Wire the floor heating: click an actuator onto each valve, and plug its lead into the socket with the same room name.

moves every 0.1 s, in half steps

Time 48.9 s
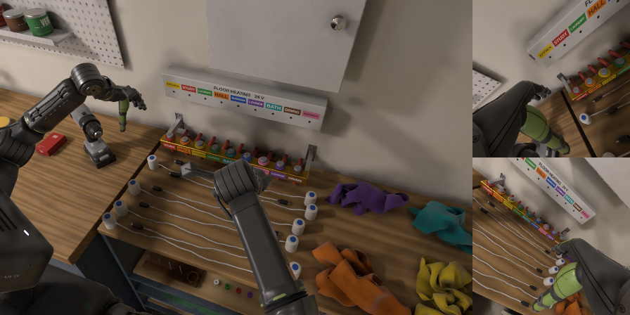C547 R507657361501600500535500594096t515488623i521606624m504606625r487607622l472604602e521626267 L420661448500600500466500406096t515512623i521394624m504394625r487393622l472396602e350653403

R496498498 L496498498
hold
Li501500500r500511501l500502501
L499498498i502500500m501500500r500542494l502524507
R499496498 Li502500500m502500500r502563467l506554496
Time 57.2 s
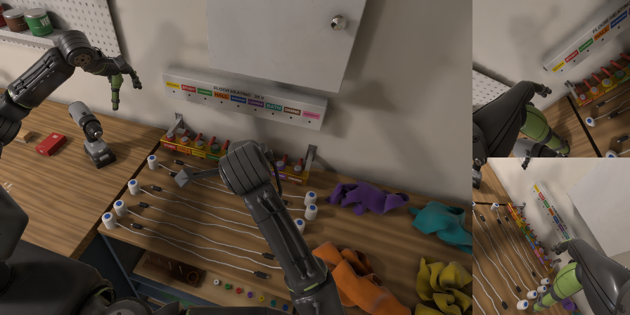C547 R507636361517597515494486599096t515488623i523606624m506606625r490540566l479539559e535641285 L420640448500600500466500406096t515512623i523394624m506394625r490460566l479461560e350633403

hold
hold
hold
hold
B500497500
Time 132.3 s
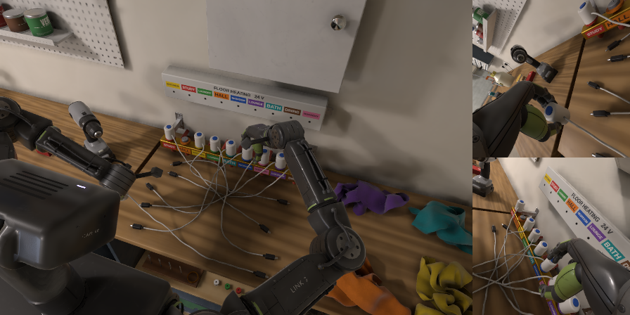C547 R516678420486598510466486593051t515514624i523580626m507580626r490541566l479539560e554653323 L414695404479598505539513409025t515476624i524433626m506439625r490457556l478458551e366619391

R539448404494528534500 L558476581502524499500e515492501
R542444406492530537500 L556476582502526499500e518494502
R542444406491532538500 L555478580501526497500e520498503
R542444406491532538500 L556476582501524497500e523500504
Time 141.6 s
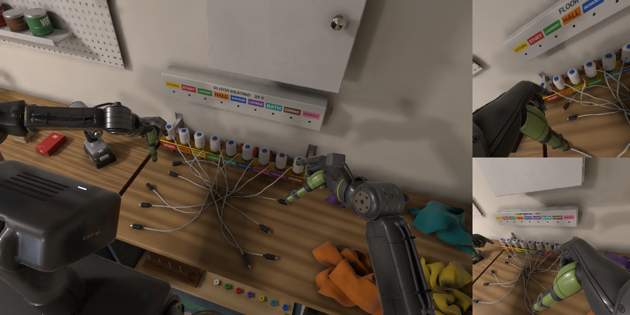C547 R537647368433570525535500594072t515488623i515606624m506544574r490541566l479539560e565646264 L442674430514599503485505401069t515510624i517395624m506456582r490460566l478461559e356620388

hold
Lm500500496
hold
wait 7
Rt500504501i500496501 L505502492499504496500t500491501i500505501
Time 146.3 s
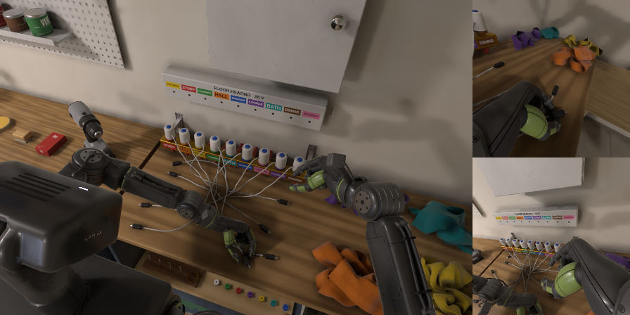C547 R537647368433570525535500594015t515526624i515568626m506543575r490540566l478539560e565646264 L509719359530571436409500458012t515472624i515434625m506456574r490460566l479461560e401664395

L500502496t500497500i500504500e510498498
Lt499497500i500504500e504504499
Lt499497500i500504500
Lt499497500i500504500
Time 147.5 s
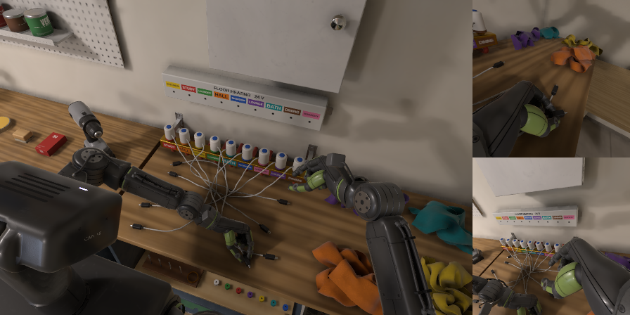C547 R537647368433570525535500594015t515526624i515568626m506543575r490540566l478539560e565646264 L509719359530571436409500458000t516465624i516444625m506456572r490460563l479461557e401663395

L489472504500498500500t501480493i503517493m500500497r500500497l501499498
L481454511496494501500t501489497i502511496m500500497l501500498
L473440521493488505500m500500497r500500497l500500498
L469440531486476509500i502511496m500500497l500500498
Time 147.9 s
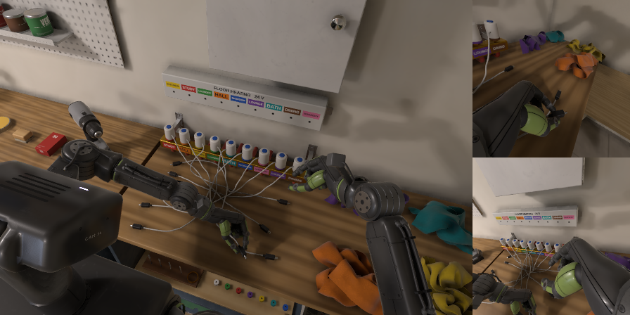C547 R537647368433570525535500594015t515526624i515568626m506543575r490540566l478539560e565646264 L505709362533569436413496451002t516466624i516443625m506456568r490460560l479460554e396658397

L467446542480466514500m500500497r500499497l500500498
L467452549476460515500
L466454551474456516500m500500497r500499498l500499498
L466454553474456516500e460470502
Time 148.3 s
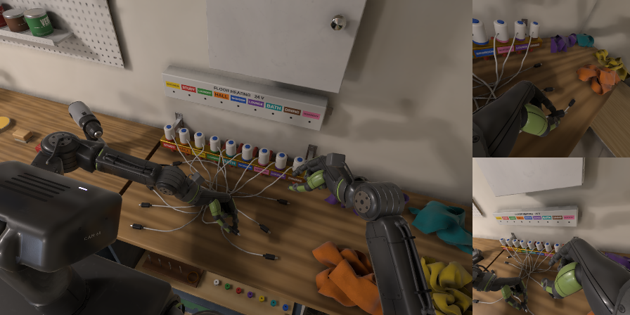C547 R537647368433570525535500594015t515526624i515568626m506543575r490540566l478539560e565646264 L498698374546562436433476429002t516466624i516443625m506456565r490459557l479460552e386652398

L468454552475456518500e467464502
L468454552475456518500m500499498r499499499l500499499e474464499
L466458551473456519500t501486495i502512495e471464498
L466454553474456516500t501483494i502515494r500499499e475460496
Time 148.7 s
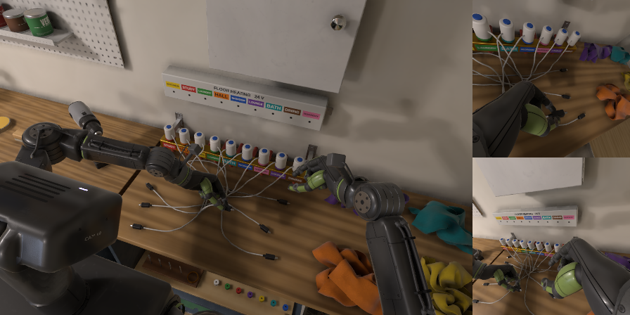C547 R537647368433570525535500594015t515526624i515568626m506543575r490540566l478539560e565647264 L492689386559556442464454419002t516466624i516443625m506455563r490458556l478458551e379644398

L468454552474456516500t501486495i502512495r500499499
L468454552474456516500t501488496i502511496
L468458552473456514500
L472460555472456506500t501489496
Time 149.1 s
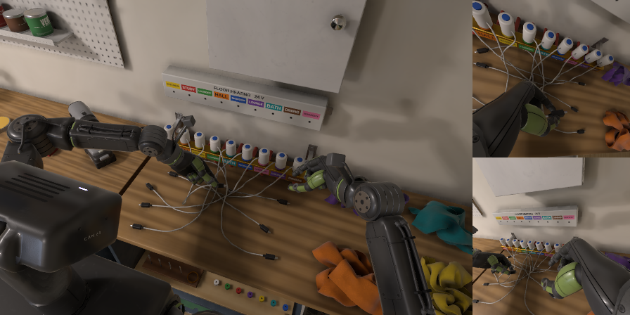C547 R537647368433570525535500594015t515526624i515568626m506543575r490540566l478539560e565646264 L486679398571552453497435424002t516465624i516442625m506455563r490457556l478458551e375637397

L475462558472456500500
L475464560473456495500
L480466561473456491500
L480466561474454488500e483490496
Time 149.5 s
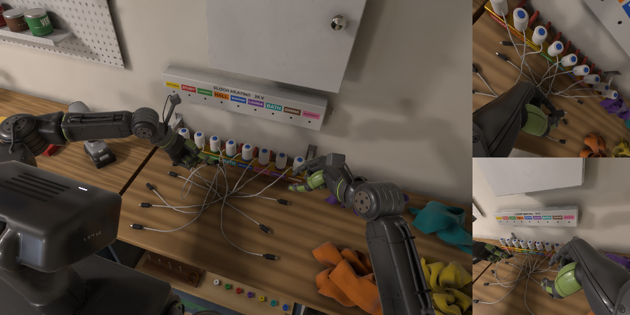C547 R537647368433570525535500594015t515526624i515568626m506543575r490540566l478539560e565646264 L482671412587540470516420442002t516465624i516442625m506455562r490457556l478458551e370635396

L480466561474454488500
L481466558472454489500
L483468558472454487500
L486472561475454486500
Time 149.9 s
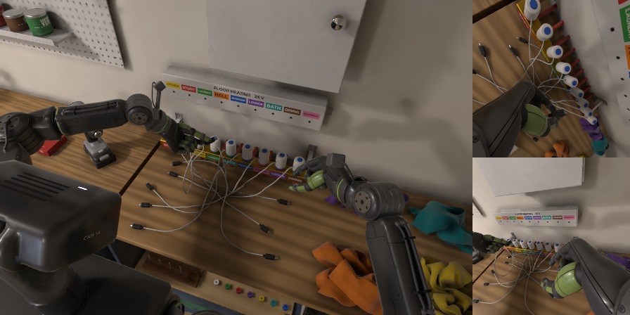C547 R537647368433570525535500594015t515526624i515568626m506543575r490540566l478539560e565646264 L479664426596527495524409467002t516465624i516442625m506455562r490457556l478458551e367634395

L491480561477456485500
L500492562480456480500e510502503
L510502560482458479500e521472499
L512506549486466484500t502487496i502513495e532426488
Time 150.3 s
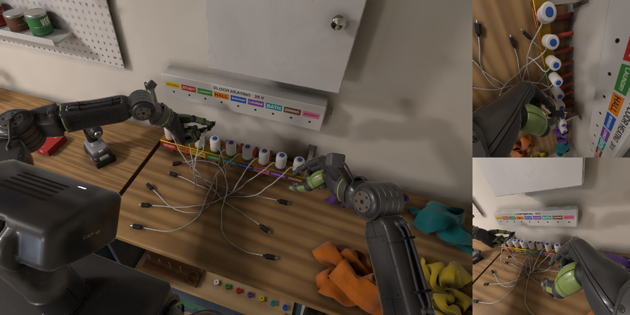C547 R537647369433570525535500594015t515526624i515568626m506543575r490540566l478539560e565646264 L480663441596515523518402489002t516465624i516442625m506455562r490457556l478458551e370631395

L506500540493476488500t502484495i502515494e537418484
L503498537497480491500t502482494i503518493e537440486
L506500540495482491500t502481493i503519492e541464491
L512500549495484491500t502489496i502511496r500499500e543492501
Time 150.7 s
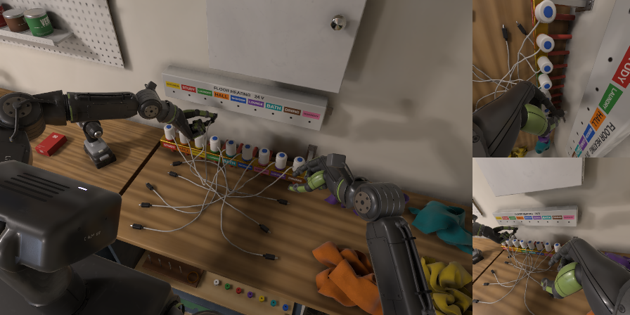C547 R537647368433570525535500594015t515526624i515568626m506543575r490540566l478539560e565646264 L483662450593509536511401495001t516465624i516443625m506455562r490457556l478458551e378618392

L514500550497488493500t501489497e540514509
L512502538499492496500
L506498521499496498500
hold
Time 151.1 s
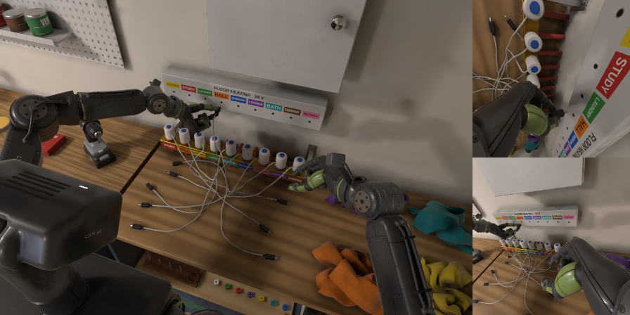C547 R537647369433570525535500594015t515526624i515568626m506543575r490540566l478539560e565646264 L485663458591507541509400497002t517465624i516442625m506455562r490457556l478458551e384620394

L497496499
hold
hold
hold
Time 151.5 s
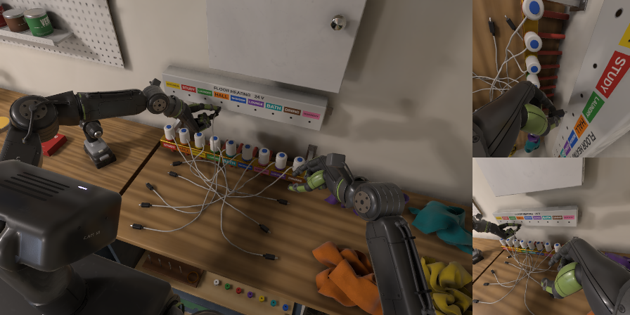C547 R537647368433570525535500594015t515526624i515568626m506543575r490540566l478539560e565646264 L485663458591507541509400497002t517465624i516442625m506455562r490457556l478458551e384621394

hold
hold
L497498497
hold
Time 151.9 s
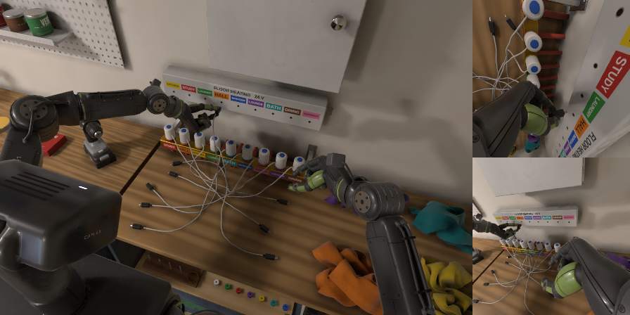C547 R537647368433570525535500594015t515526624i515568626m506543575r490540566l478539560e565646264 L485663458591507541509400497002t517465624i516442625m506455562r490457556l478458551e384621394

hold
hold
hold
L498492501500498500500
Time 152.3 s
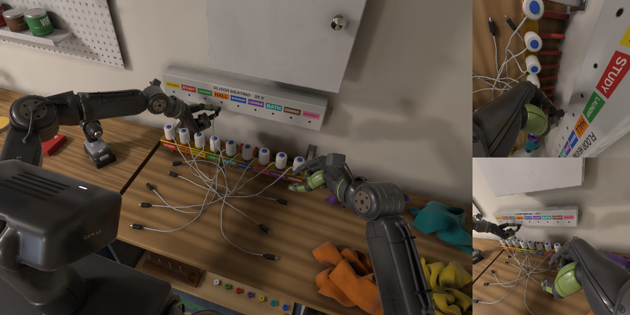C547 R537647368433570525535500594015t515526624i515568626m506543575r490540566l478539560e565646264 L485663458591507541509400497002t517465624i516442625m506455562r490457556l478458551e384621394

L499486503
L498484501502498499500
L498486501
hold
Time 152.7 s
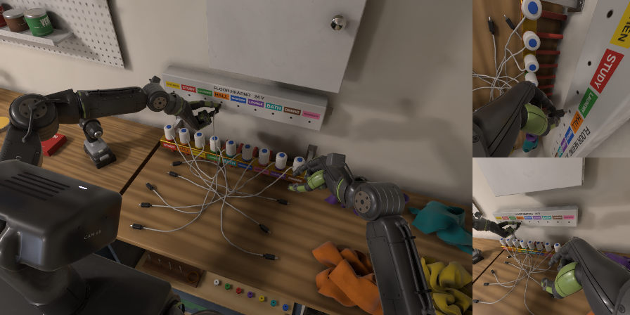C547 R537647368433570525535500594015t515526624i515568626m506543575r490540566l478539560e565646264 L486660459591506542509400496002t517465624i516442625m506455562r490457556l478458551e385619393

hold
hold
hold
L499500503
L500500506502498499500
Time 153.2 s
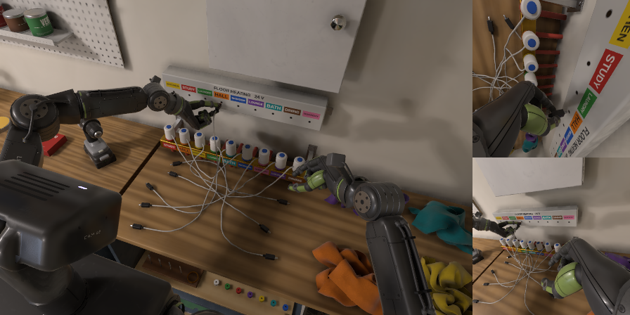C547 R537647368433570525535500594015t515526624i515568626m506543575r490540566l478539560e565646264 L486661459590506542509400496002t517465624i516442625m506455562r490457556l478458551e385620393

L501500508
L501498508
L500500504
L497500503t502487496i502513496
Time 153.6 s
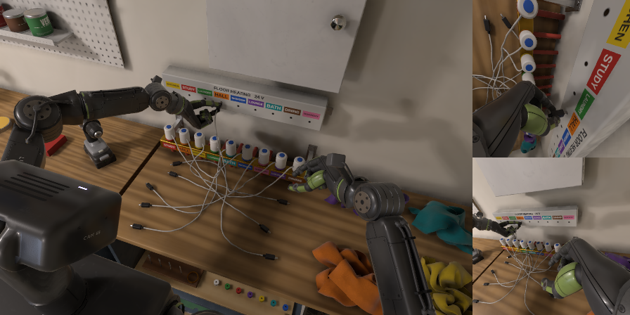C547 R537647368433570525535500594015t515526624i515568626m506543575r490540566l478539560e565646264 L486661461590506543509400496002t516465624i516442625m506455562r490457556l478458551e386621394

L495498504t503484494i503515494
L495494504t503482493i503518493
L500494504t504479492i504521491
L503494503t504477491i504524489
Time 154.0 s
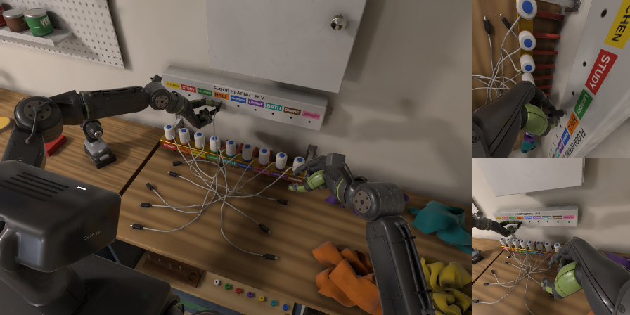C547 R537647368433570525535500594015t515526624i515568626m506543575r490540566l478539560e565646264 L486661461590506543509400496001t516464624i516442625m506455562r490457556l478458551e386621394

L503496503t504475489i505526487
L502496506
L500496506
hold
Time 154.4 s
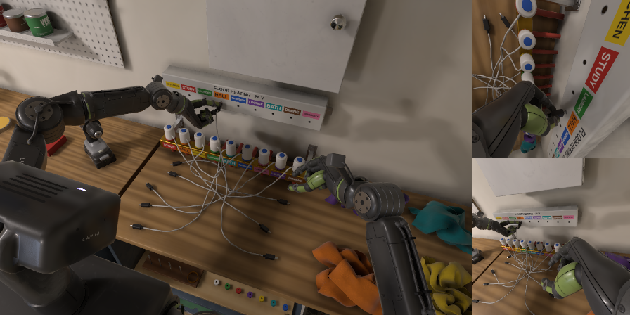C547 R537647368433570525535500594015t515526624i515568626m506543575r490540566l478539560e565646264 L487661461590506543509400496000t516464624i516442625m506455562r490457556l478458551e387622394

hold
hold
L499496503
L496496500
L494494496
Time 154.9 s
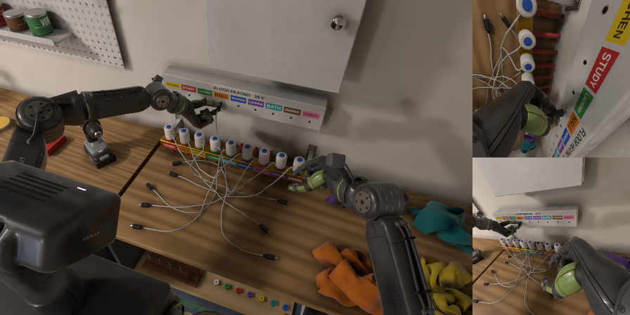C547 R537647368433570525535500594015t515526624i515568626m506543575r490540566l478539560e565646264 L487661461590506543509400496000t516464624i517442625m506455562r490457556l478458551e387621394

L495496491
L493496486t504479491i504523489
L489496483t503487495i502515494
L491496486t502490497i502511496
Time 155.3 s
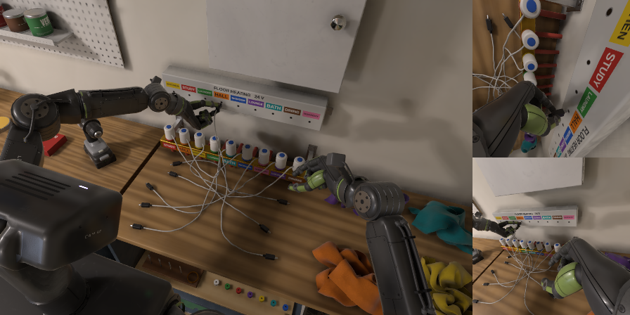C547 R537647369433570525535500594015t515526624i515568626m506543575r490540566l478539560e565646264 L486660459590506543509400496001t518465624i516443625m506455562r490457556l478458551e385619393

hold
hold
Lt500488496i501511496
hold
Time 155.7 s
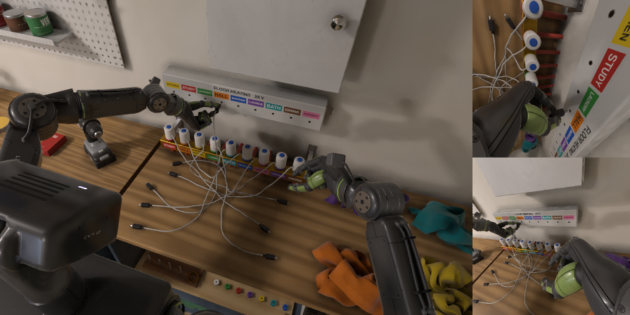C547 R537647368433570525535500594015t515526624i515568626m506543575r490540566l478539560e565646264 L486660458590506543509400496002t518465624i516443625m506455562r490457556l478458551e385619393

hold
L497498499505502496500
L497500499511502494500e503492497
L497502503509500497500
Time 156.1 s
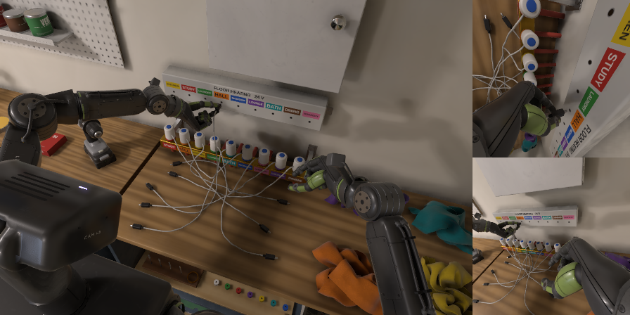C547 R537647368433570525535500594015t515526624i515568626m506543575r490540566l478539560e565646264 L486661458591502542506401492002t518465624i516442625m506455562r490457556l478458551e384618393

L500498506
L501500508500500500500
L501500508
L498500507
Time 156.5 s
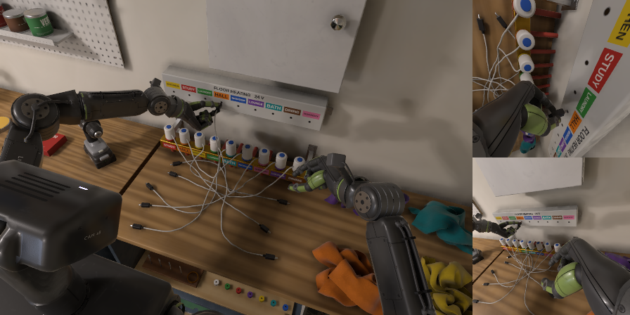C547 R537647368433570525535500594015t515526624i515568626m506543575r490540566l478539560e565646264 L487661460591502542506401490002t518465624i516442625m506455562r490457556l478458551e386619393

hold
L496496501t500488496i502513495
L496494501t500489497i502512496
L501494502t500488496i502513495
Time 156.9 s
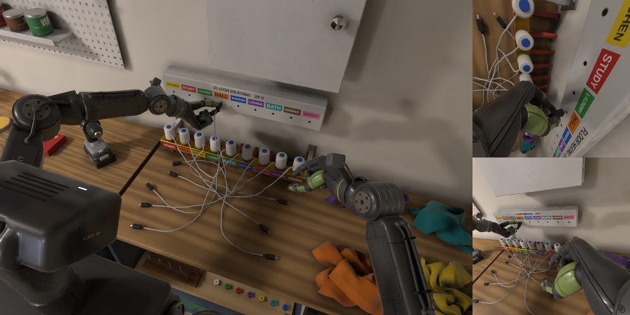C547 R537647368433570525535500594015t515526624i515568626m506543575r490540566l478539560e565646264 L486661461591502542506401490002t517465624i516442625m506455562r490457556l478458551e386620393

L503494501t501485495i503516494
R497498499 L503494503t501482493i503518492
Lt502479492i504521491
L500496504t502477490i504523489
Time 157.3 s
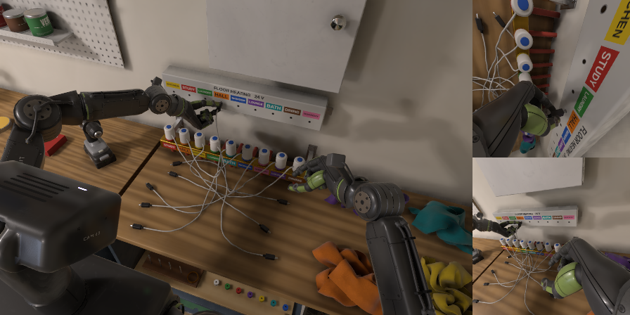C547 R537647368433570525535500594015t515526624i515568626m506543575r490540566l478539560e565646264 L487661461591502542506401491001t516465624i516443625m506455562r490457556l478458551e387620393

Lt503475489i505526488
hold
Li504526487
hold
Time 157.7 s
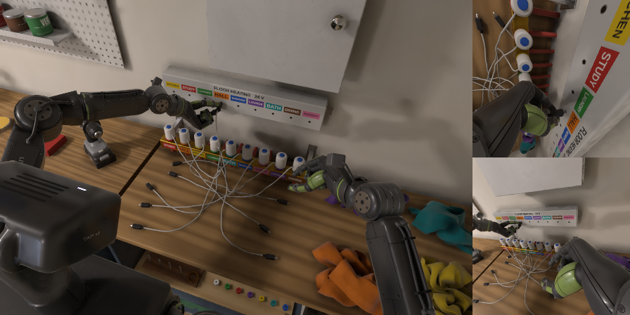C547 R537647368433570525535500594015t515526624i515568626m506543575r490540566l478539560e565646264 L487661461591502542506401491000t516464623i516442625m506455562r490457556l478458551e387620393

hold
hold
L500492504
L500490504
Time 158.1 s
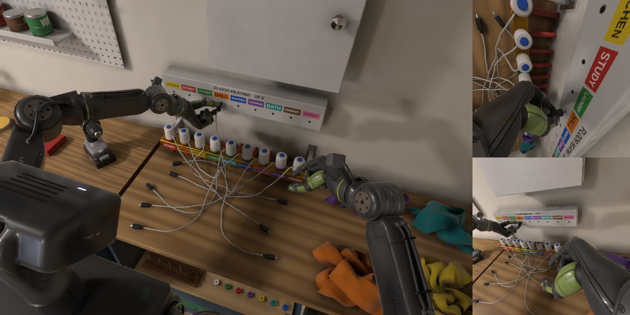C547 R537647368433570525535500594015t515526624i515568626m506543575r490540566l478539560e565646264 L487660461591502542507401491000t516464623i516442625m506455562r490457556l478458551e387620394

L501490508
L502490510
L502490512
L502490512
